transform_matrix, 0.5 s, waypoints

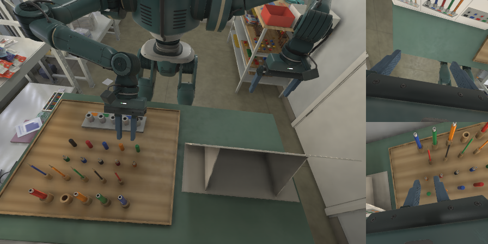R 573 -55 957, 58 0 -81, 1 -100 1, 30. L 393 396 1043, 0 0 -100, 0 -100 0, 110. Base. Camera 842 98 1420, -60 3 -80, -7 99 9
right matrix: 0.811 0.015 0.585 0.573 0.015 -1.000 0.004 -0.055 0.585 0.005 -0.811 0.957; gripper: 0.030
left matrix: 1.000 0.000 0.001 0.393 0.000 -1.000 0.001 0.396 0.001 -0.001 -1.000 1.043; gripper: 0.110
base: 0.000 0.000 0.000

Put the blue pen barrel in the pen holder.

right matrix: 0.783 0.010 0.622 0.735 0.010 -1.000 0.003 -0.040 0.622 0.004 -0.783 0.947; gripper: 0.031
left matrix: 1.000 0.000 0.000 0.393 0.000 -1.000 0.000 0.396 0.000 0.000 -1.000 1.043
